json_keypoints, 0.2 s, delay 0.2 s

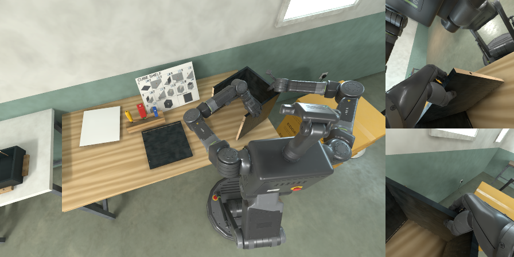R 569 -185 1025, 30 22 -93, 61 -79 0, 8, tips 15 35 123, 20 58 125, 4 58 124, -12 56 121, -28 54 109. L 386 -22 1022, 18 -32 -93, 88 48 0, 8, tips 16 -34 124, 21 -58 125, 6 -58 125, -12 -57 121, -27 -56 109. Base. Camera -278 386 2033, 51 -4 -86, -10 -100 -2
{"right": {"points": [532.9, -211.8, 1136.6, 559.9, -173.6, 1025.2, 577.2, -196.0, 1025.3], "thumb": [15.2, 34.7, 123.4], "index": [19.7, 58.4, 125.1], "middle": [3.5, 57.6, 124.4], "ring": [-11.9, 56.4, 121.4], "little": [-28.3, 54.3, 108.6]}, "left": {"points": [364.5, 16.9, 1133.5, 398.7, -14.9, 1022.0, 373.8, -28.5, 1021.9], "thumb": [15.8, -34.4, 124.0], "index": [20.9, -58.0, 124.7], "middle": [5.7, -57.6, 125.4], "ring": [-12.3, -57.0, 121.4], "little": [-27.5, -56.2, 108.9]}, "base": [0.0, 0.0, 0.000]}

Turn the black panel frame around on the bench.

{"right": {"points": [580.9, -207.9, 1139.1, 600.2, -166.0, 1027.9, 616.4, -177.8, 1028.0], "thumb": [22.2, 76.7, 98.0], "index": [19.8, 32.7, 112.1], "middle": [4.9, 46.0, 118.6], "ring": [-12.0, 50.3, 118.4], "little": [-27.6, 53.0, 108.1]}, "left": {"points": [355.0, -37.8, 1135.3, 393.6, -62.4, 1023.9, 379.6, -76.6, 1024.0], "thumb": [21.5, -78.8, 97.2], "index": [19.6, -35.0, 113.7], "middle": [5.2, -43.3, 118.3], "ring": [-11.6, -50.6, 118.8], "little": [-27.1, -53.6, 108.1]}}
